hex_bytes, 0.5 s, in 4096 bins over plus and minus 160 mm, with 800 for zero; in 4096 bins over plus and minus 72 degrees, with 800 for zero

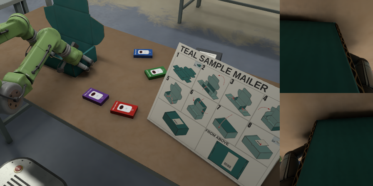R -249 703 967, 37 82 44, -82 7 57, 16, tips 19 -18 131, 18 14 126, -18 8 128, -18 -17 131. L -436 702 1086, 22 83 51, -87 -6 48, 16, tips 19 18 130, 18 -15 127, -18 -8 129, -18 18 129. Base. Camera 1494, 0 67 74, 100 0 0

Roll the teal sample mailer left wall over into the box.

7C07FE7A57FB8048019AE7F97868168008FC8408008BC8288007A88007C08077AA7FF7F47FDAD780085C811800729835800746813800855810800800800
